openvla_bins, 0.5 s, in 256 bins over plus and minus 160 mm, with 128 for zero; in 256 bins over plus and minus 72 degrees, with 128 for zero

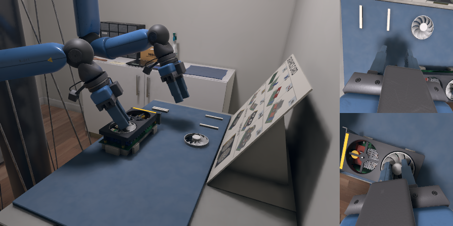R -137 25 699, 44 80 41, 9 41 -91, 25. L 42 -57 838, 36 92 17, -46 33 -82, 44. Base. Camera 1253, 6 -91 -41

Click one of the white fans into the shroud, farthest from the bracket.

128 126 127 128 128 128 106 128 128 128 128 128 128 118 128 128 128
